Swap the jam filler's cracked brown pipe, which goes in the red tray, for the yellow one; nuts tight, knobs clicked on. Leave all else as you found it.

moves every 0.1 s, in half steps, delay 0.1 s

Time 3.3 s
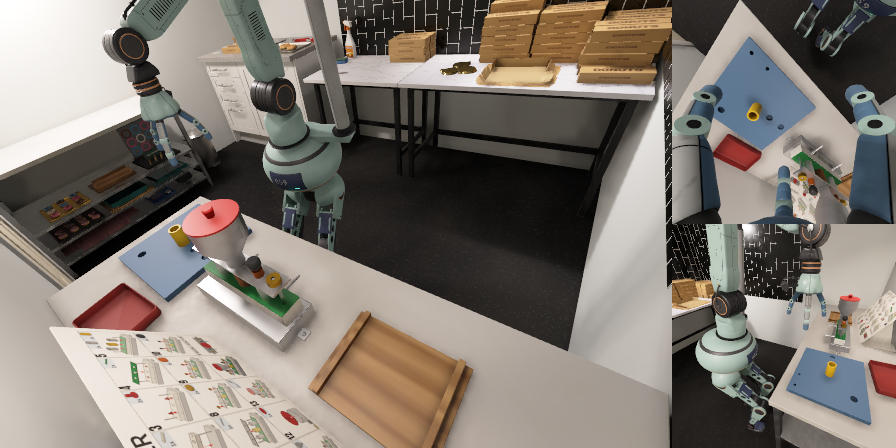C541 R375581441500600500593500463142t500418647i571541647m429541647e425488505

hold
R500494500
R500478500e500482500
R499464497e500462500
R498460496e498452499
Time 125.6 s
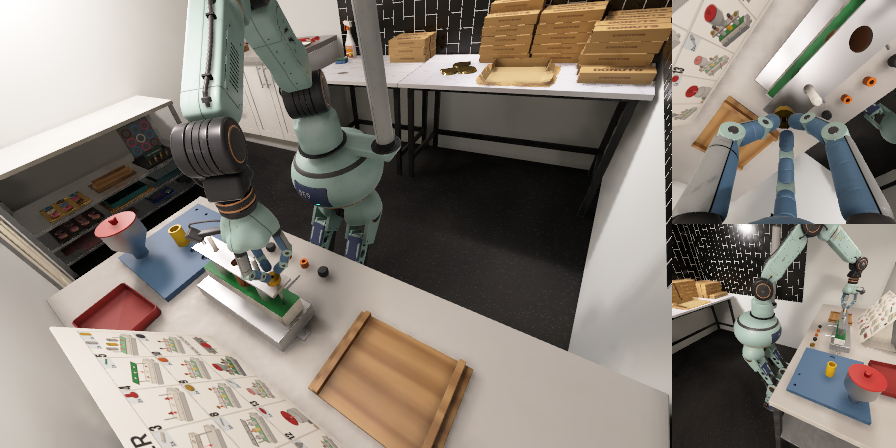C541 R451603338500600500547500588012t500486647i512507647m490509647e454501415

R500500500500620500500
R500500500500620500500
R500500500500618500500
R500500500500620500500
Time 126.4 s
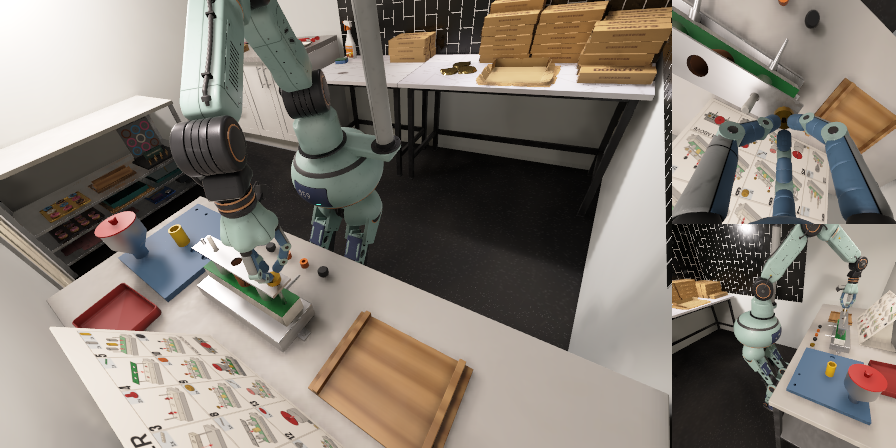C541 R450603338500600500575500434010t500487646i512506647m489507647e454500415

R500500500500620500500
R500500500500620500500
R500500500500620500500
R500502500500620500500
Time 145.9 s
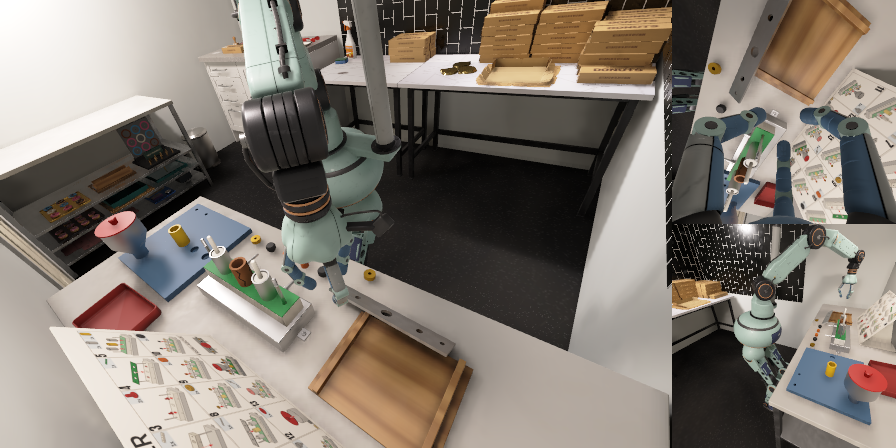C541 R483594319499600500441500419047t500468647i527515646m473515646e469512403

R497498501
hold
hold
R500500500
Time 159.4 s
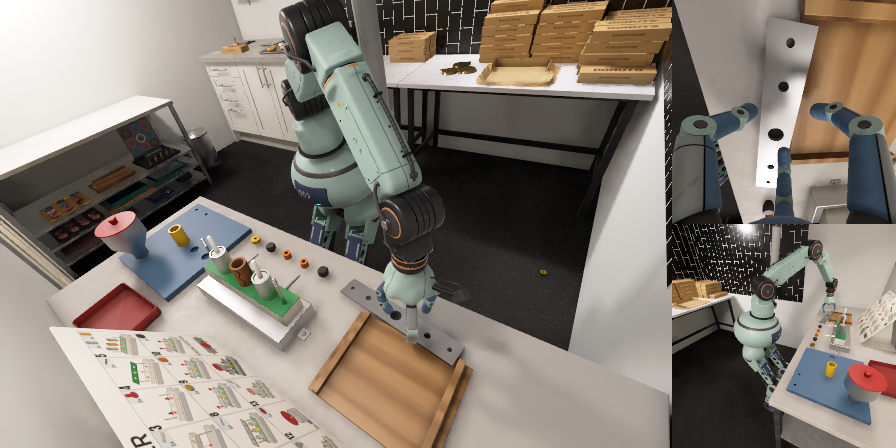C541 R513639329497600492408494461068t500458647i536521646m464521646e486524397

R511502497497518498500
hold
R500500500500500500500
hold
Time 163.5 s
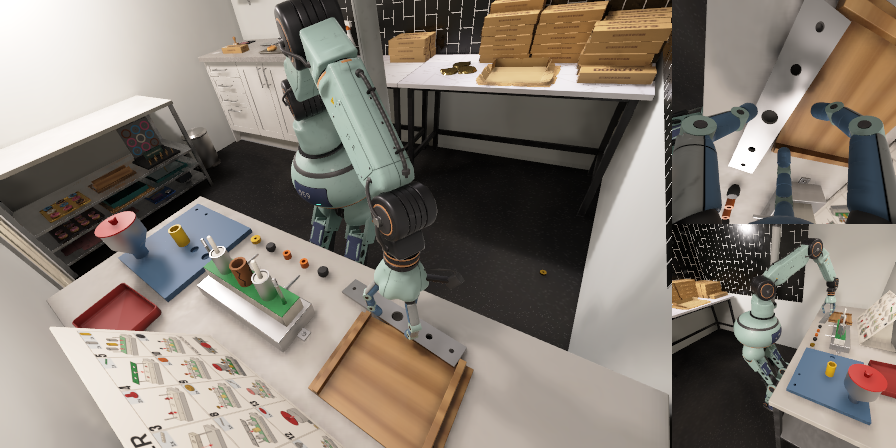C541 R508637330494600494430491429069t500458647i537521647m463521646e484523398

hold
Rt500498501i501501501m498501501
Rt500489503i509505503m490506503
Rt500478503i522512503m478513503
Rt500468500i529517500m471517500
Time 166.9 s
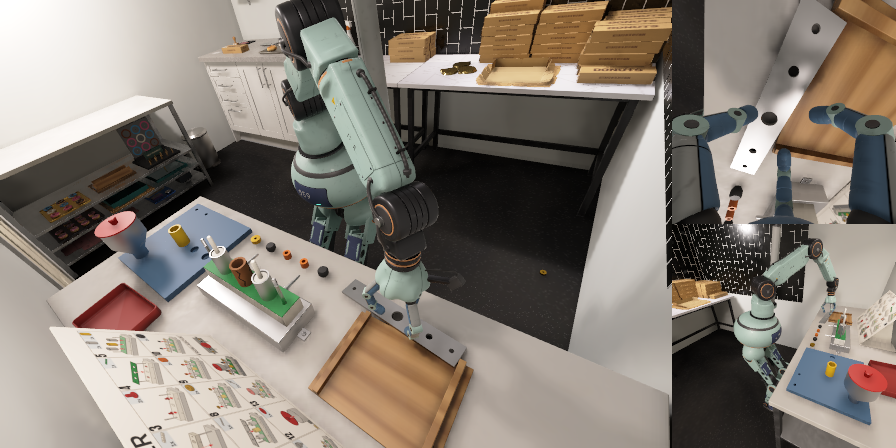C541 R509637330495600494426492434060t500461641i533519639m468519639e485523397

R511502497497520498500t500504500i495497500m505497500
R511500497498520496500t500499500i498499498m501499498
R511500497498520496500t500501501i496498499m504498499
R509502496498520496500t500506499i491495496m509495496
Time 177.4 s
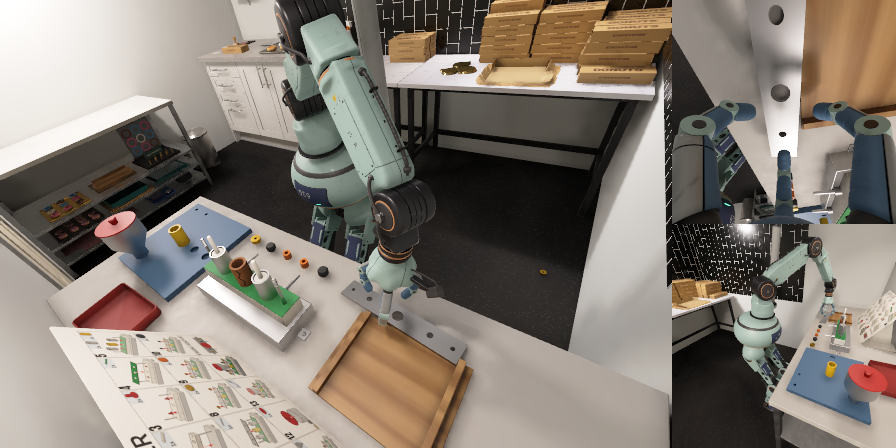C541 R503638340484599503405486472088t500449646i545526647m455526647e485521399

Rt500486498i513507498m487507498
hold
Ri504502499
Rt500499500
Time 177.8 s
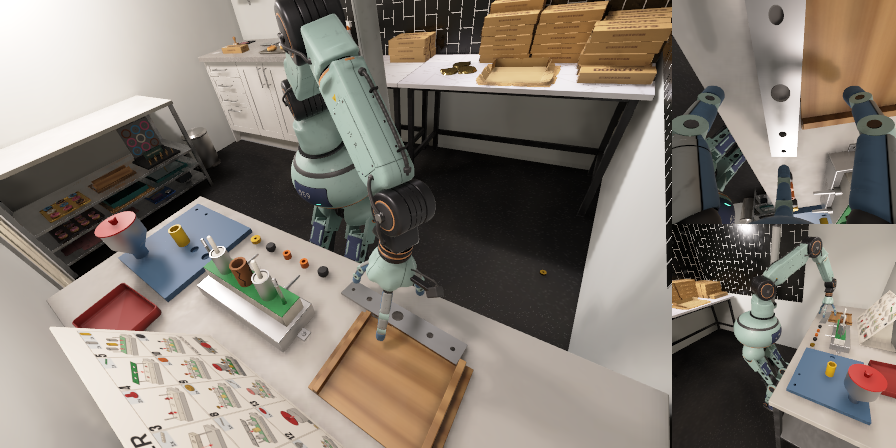C541 R503638340484599503405486472142t500419647i570540647m430540647e485521399

R502500501500496500500
R511500502500488496500
R520500505500476493500
R528502507502464489500
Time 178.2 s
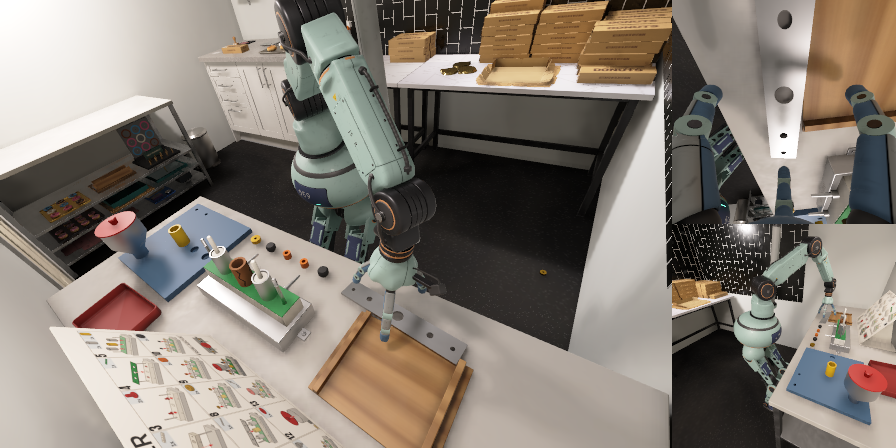C541 R504638340486599502407488466142t500418647i571541647m429541647e485521399

R534504508501454487500
R534504508500452484500
R533502507501456487500
R527502506502464489500
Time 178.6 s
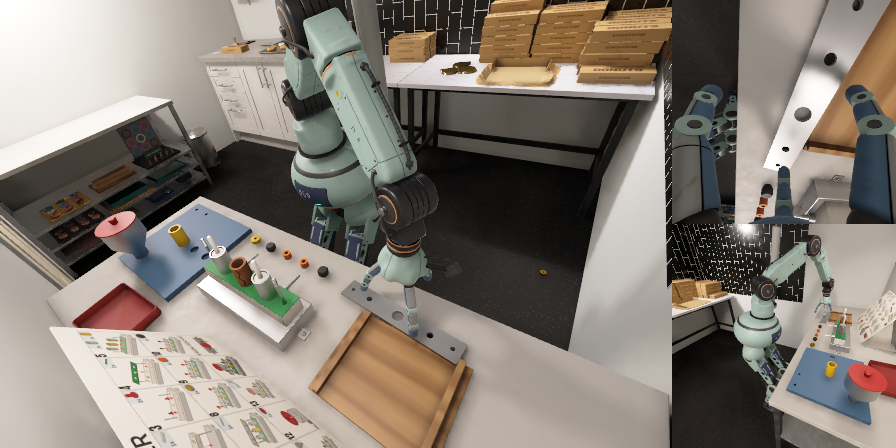C541 R512639342496600499422496437142t500418647i571541647m429541647e486519400

R519502504501476491500
R509502501500488496500
hold
hold
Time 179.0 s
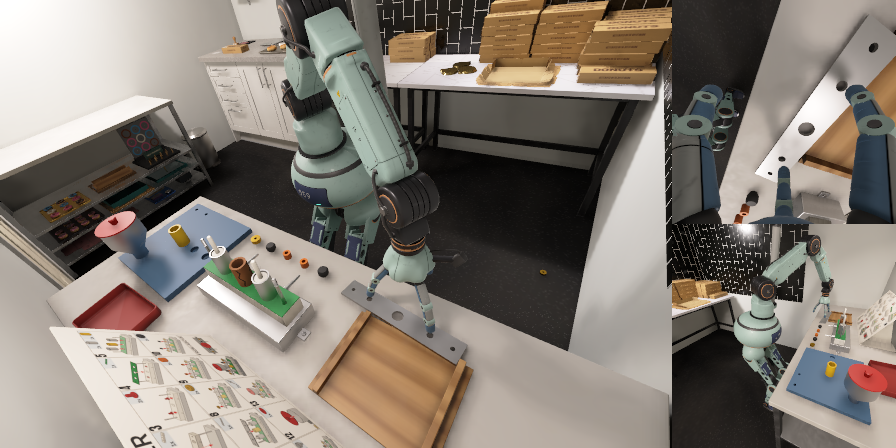C541 R515639342500600499433500426142t500418647i571541647m429541647e486519400

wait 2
R499504502
R498510503
R498514503
R499514502
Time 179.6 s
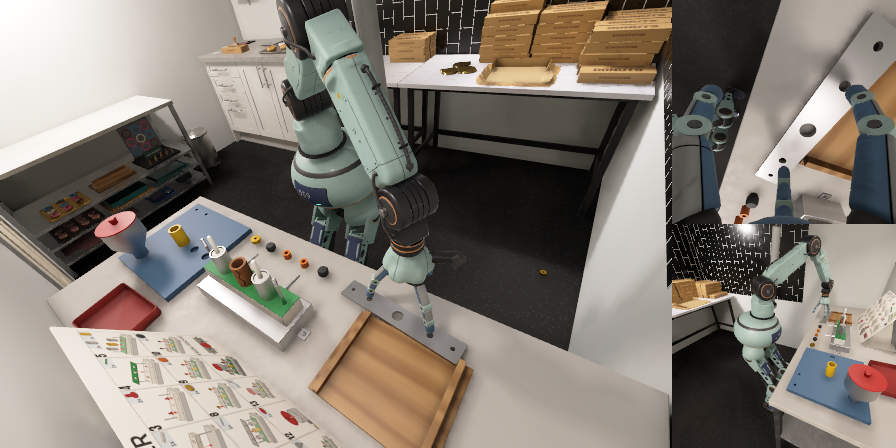C541 R515640343500600499433500426142t500418647i571541647m429541647e486519400

hold
hold
hold
R500502500
R500508500
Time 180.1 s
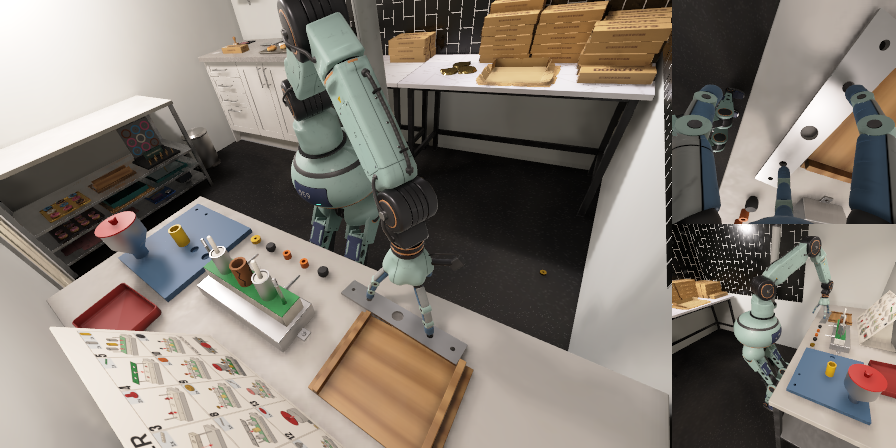C541 R515642343500600499433500426142t500418647i571541647m429541647e486520400

R500512500
R500512500
R500510500
R500510500
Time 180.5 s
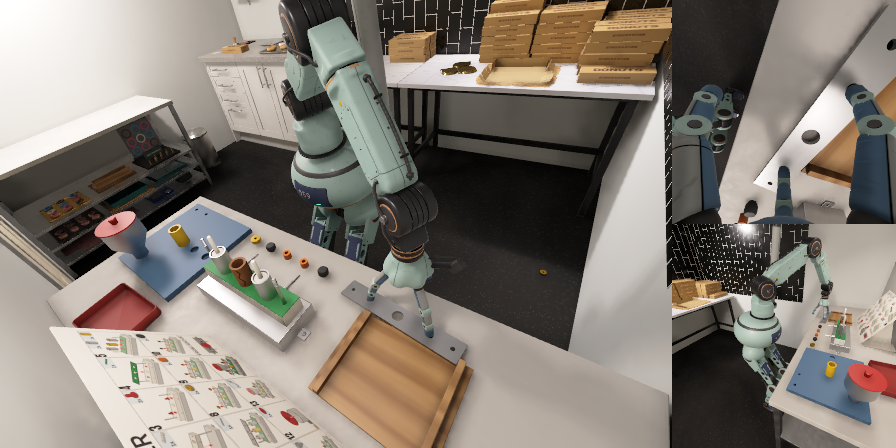C541 R515644343500600499433500426142t500418647i571541647m429541647e487522399

R500510500
R500500500
Rm501500500
hold
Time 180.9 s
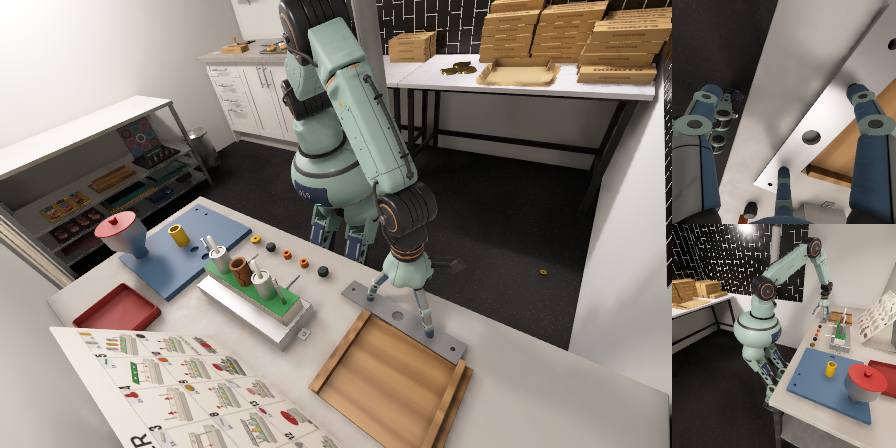C541 R515644343500600499433499426142t500418647i572541646m428541646e487522399

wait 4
R500502500m501500501
R500504500
hold
Ri498500501
hold
hold
R502504501m502499500
R502504504503504499500
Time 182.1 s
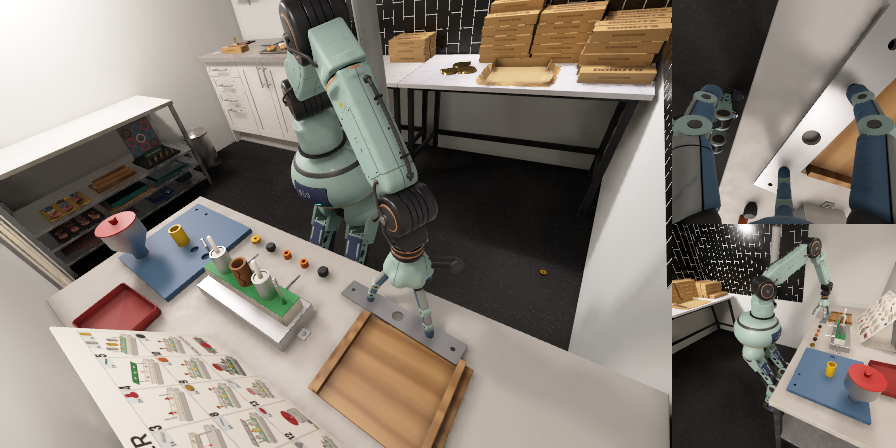C541 R515644343500600499433499426142t500418647i572541647m428541647e487522399

R505504507504508500500
R507504508503512499500
R508504509502514501500i496498501m501499501
R509504512502516501500
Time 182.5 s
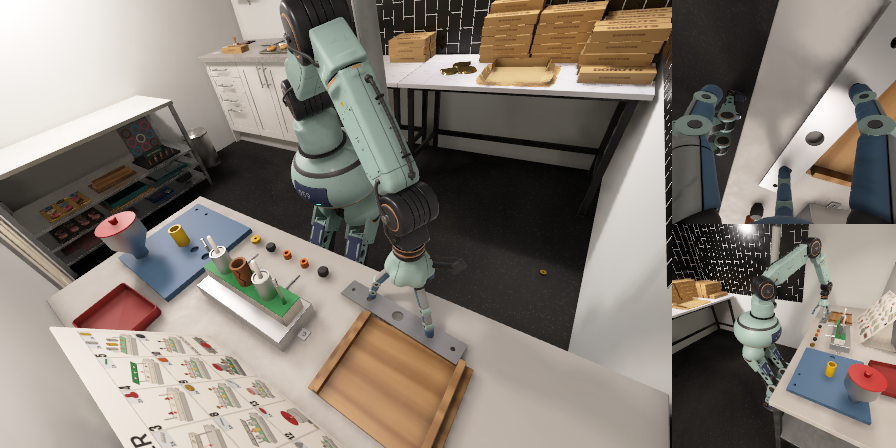C541 R516645344501600500430500428142t500418647i573543646m430541646e487521399

R510504510503518499500i495497502
R511504509501520498500i494497502
R511504509500520500500
R514504508502522501500i493497503m500499500
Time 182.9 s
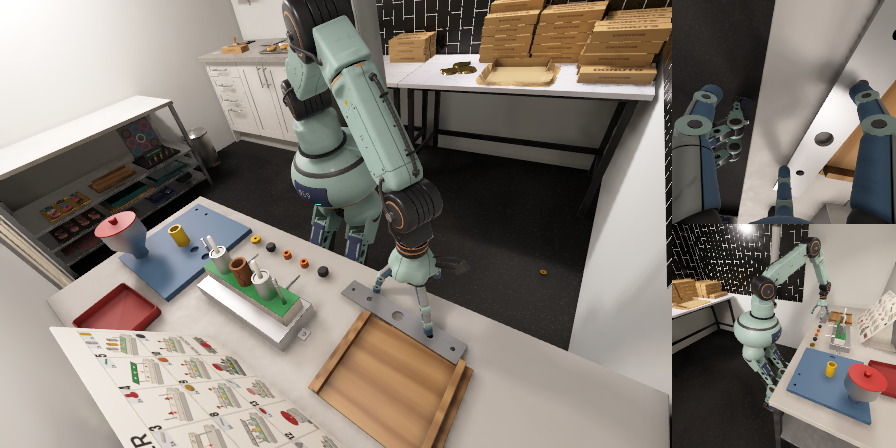C541 R518645346501600499422500437142t500418647i574542645m430541647e488521400

R513504505502522501500i493497503m499500500
R514504504500522500500
R514504504501524498500i491497504
R515504502503524499500i490497504
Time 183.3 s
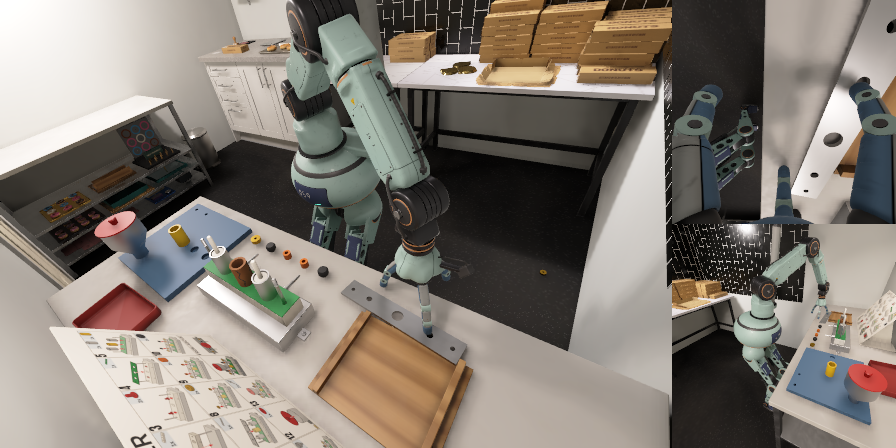C541 R521645347501600498412500452142t500418647i574541645m429541647e490521400

R515504497502524501500i489497505
R516506496502526501500i488498505
R516506496502526501500i488498504
R516506493503526499500i488499504
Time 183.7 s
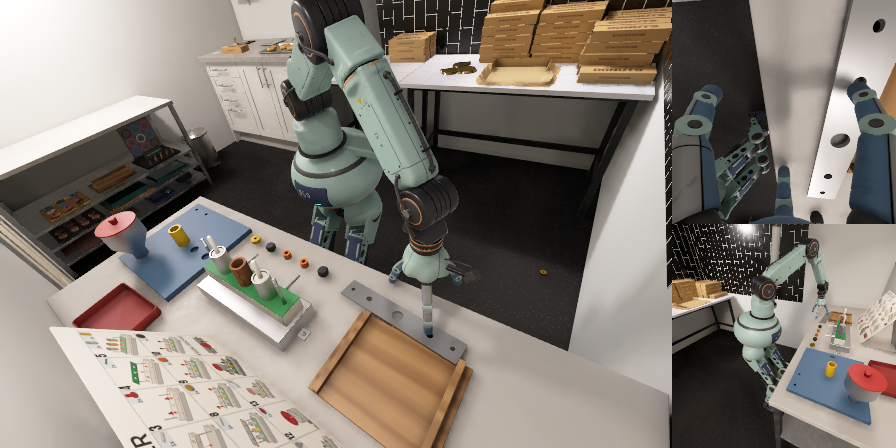C541 R525645346501600497405500468142t500418647i573540646m429541647e492522400

R515506490503526499500i488500503
R516506488503524499500
R515508486503522499500i491502502
R513506485503524499500
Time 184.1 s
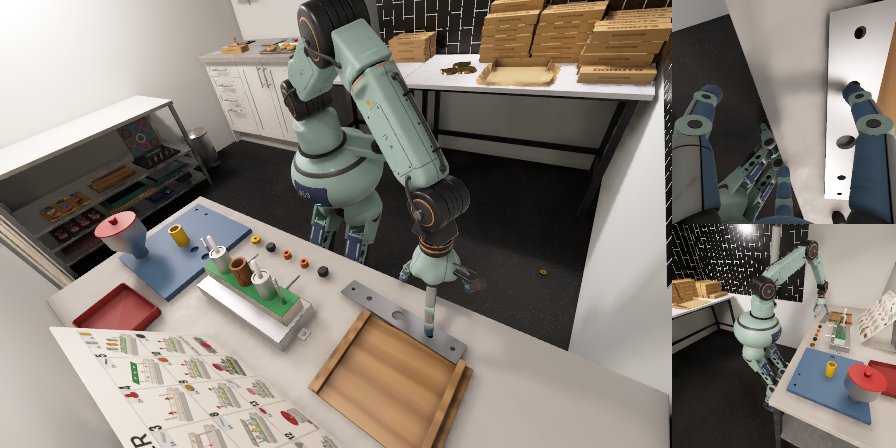C541 R529645343500600496401499485142t500418647i568539648m429541647e495524400

R513506485503522499500
R512506484503520499500i497502501
R511506485503518499500i500502500
R511504485503516499500i501503500
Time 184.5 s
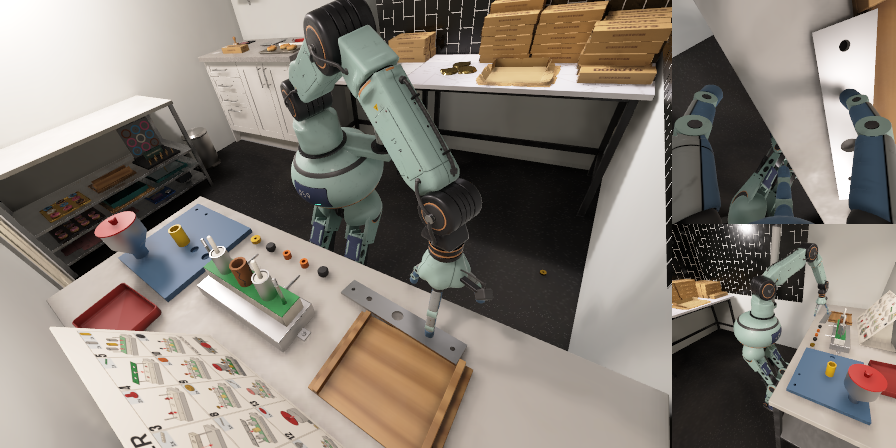C541 R532645340499600496400499500142t500418647i564539649m429541647e496528398

R509504484501514498500i504503499
R508506486501512498500i506503498
R507506488503510499500i509503497
Ri511503496
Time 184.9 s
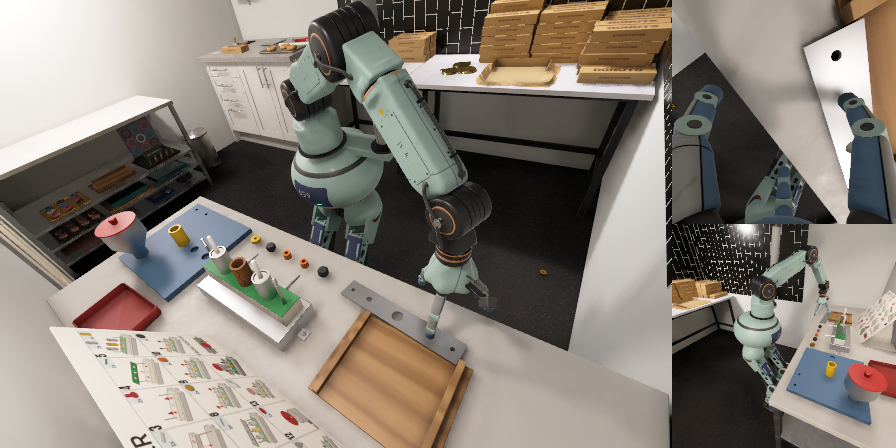C541 R534645337499600496401499511142t500418647i561541650m429541647e498530398

Ri512504495
R498504496i514504495
Ri515504494
Ri517504494
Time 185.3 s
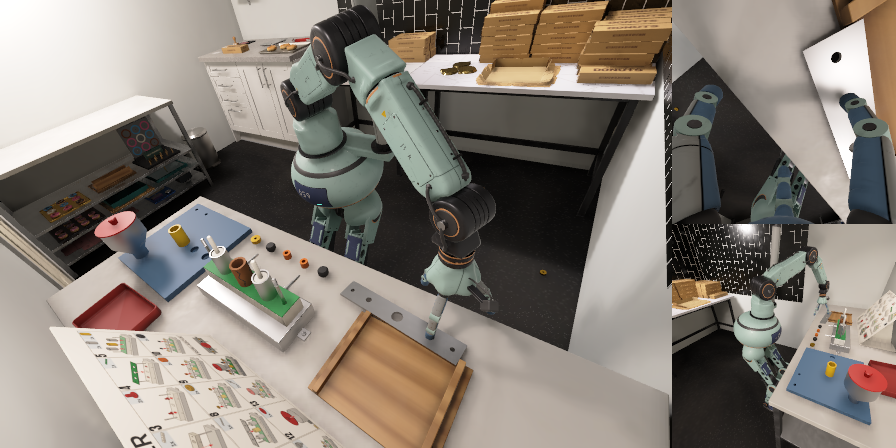C541 R535645337498600497401499514142t500418647i562542649m429541647e498531397

Ri516503493
Ri515502494
Ri514500494
hold
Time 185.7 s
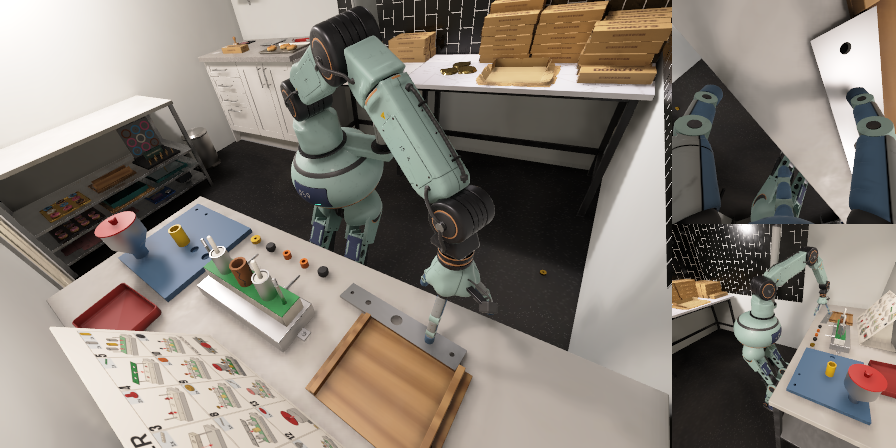C541 R534646336499600497401499514142t500418647i570543647m429541647e498532397

hold
Ri509500496
Ri507500496
R500496500500500500500
R501486498i506500497
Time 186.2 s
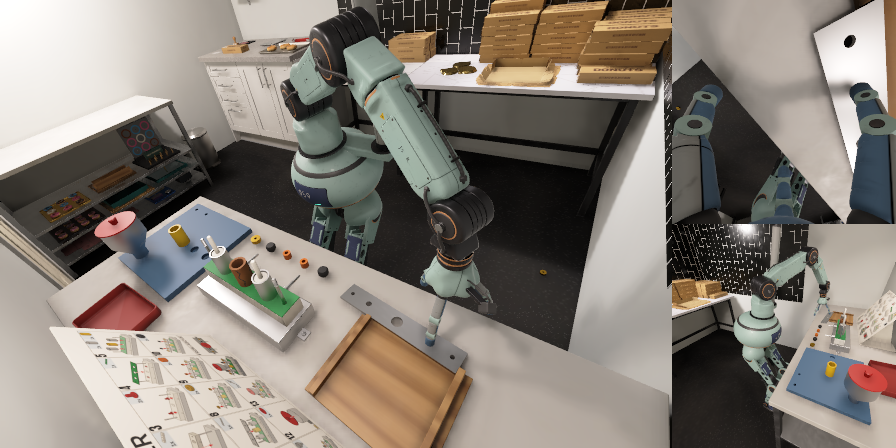C541 R534646337499600498401499514142t500418647i574542645m429541647e498532397

R501472498498498499500i504501498
R501458498i499501501
R490454501500488500500i493500503
R465464508502466501500i493499504
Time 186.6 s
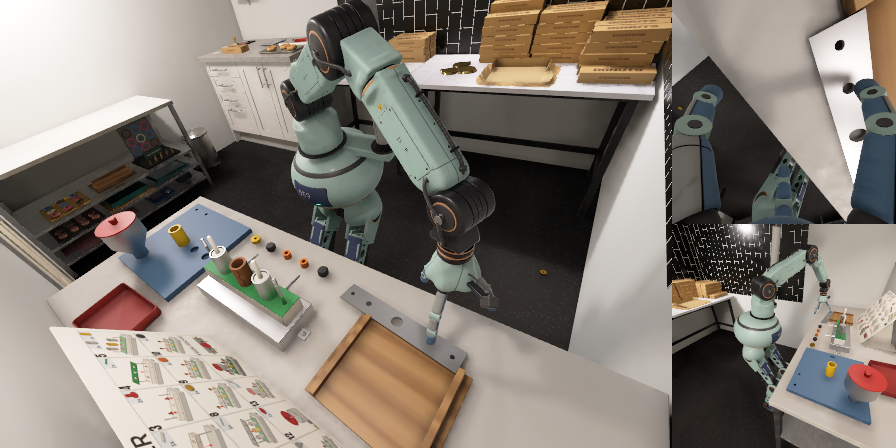C541 R534640336500600497401500514142t500418647i579542643m429541647e497528398

R443480515503444499500t500509500i486494503m508496500
R424492521504426498500t500505501i493497503m503498501
R414500525504416498500t500500499i498499500m500500499
R413504524504412498500t500501499i497499499m502499499
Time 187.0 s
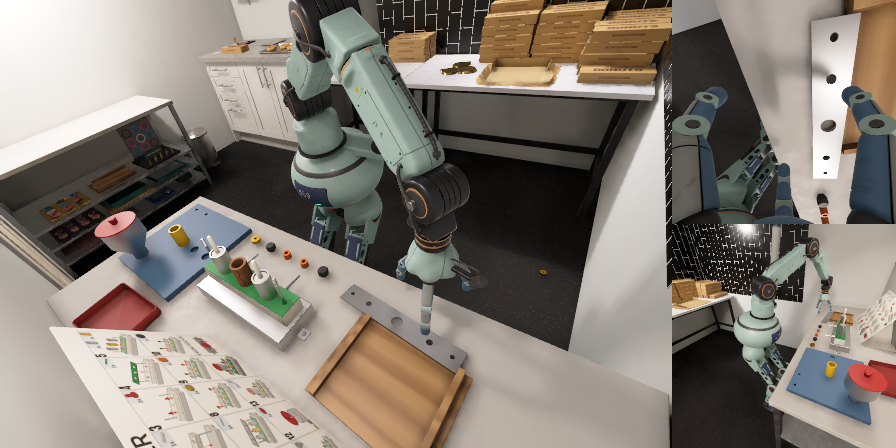C541 R523635339501600498403501475136t500424647i566538647m434538648e490520401

R415506523504416498500i498499499m502499499
R421506521503422499500t500504500i497499500m503498500
R434504518503434499500t500504500i496498500m503498500
R454502513503452499500m504498500
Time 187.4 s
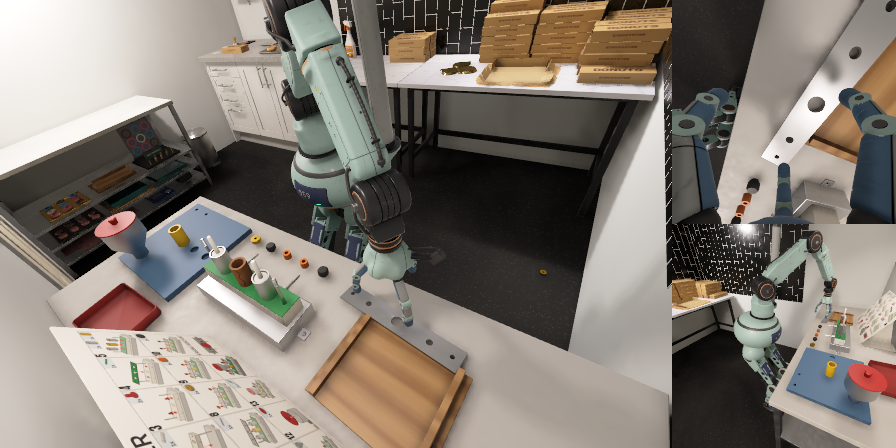C541 R505636344503600502436503423133t500425647i565537647m435537647e479515402

R473500507502472501500t500503500
R489502503502488501500t500503501i496497501m505497501
Rt500499500i500500499m500500499
Rt500502501i496497501m504498501
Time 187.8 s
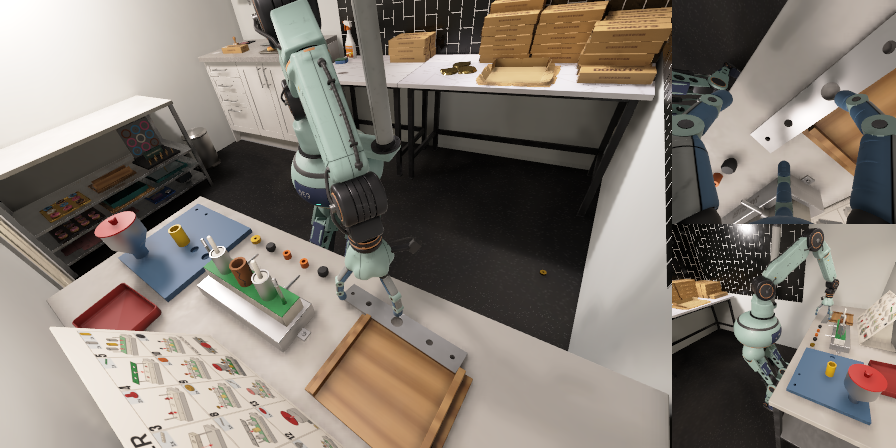C541 R498637346503600504457504410124t500429647i560535647m440535647e475514402

Rt500500499i502501499m498501499
hold
hold
hold
R500510500500498500500
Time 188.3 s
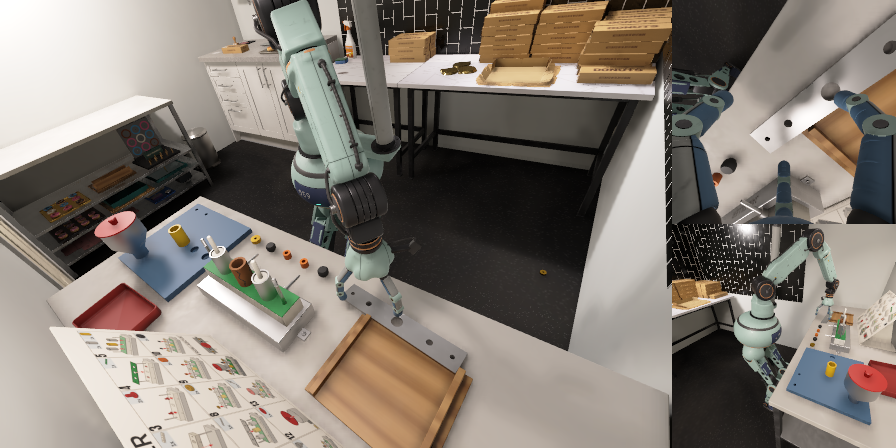C541 R498637346502600504457504410124t500430646i560535647m439535647e476514402

R498520499
R498522499498496499500
R498520499
R498512499
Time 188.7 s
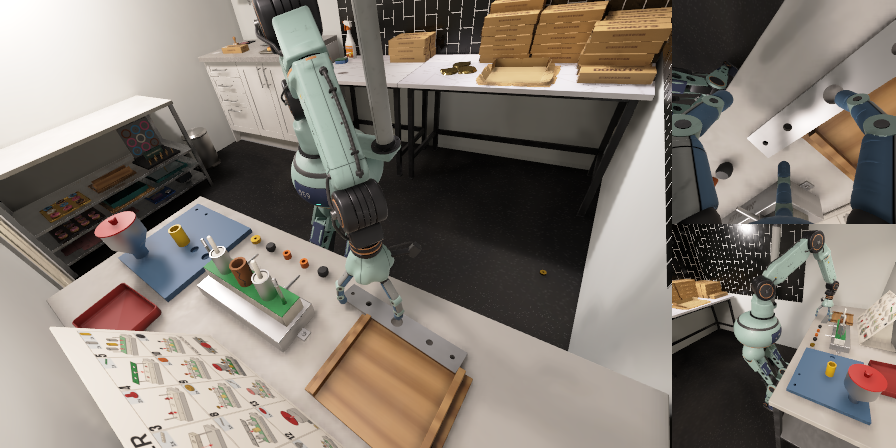C541 R498640346503600503459504409125t500430646i561535646m439535646e476516401

hold
hold
hold
R500504500
R500508500
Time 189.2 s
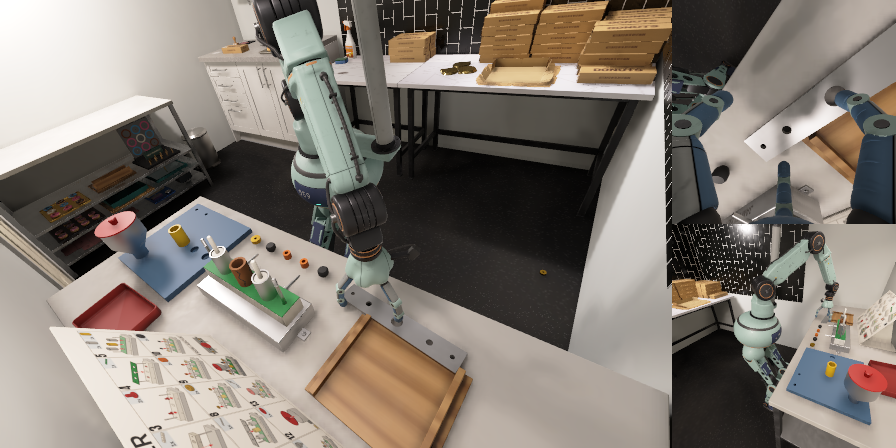C541 R497642346503600503459504409125t500430646i561535646m439535646e476517400

R500510500
R500510500
R500512500
R500512500
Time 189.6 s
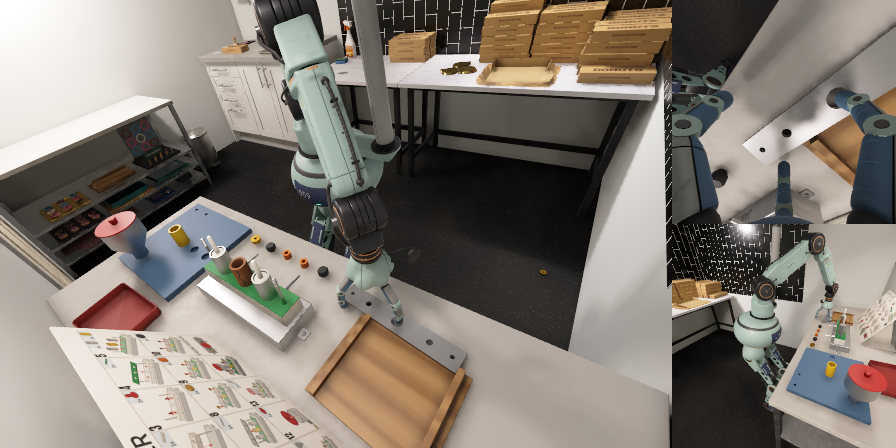C541 R497644346503600503459504409125t500430646i561535646m439535646e476518399

R500512500
R500508500
hold
R500500500
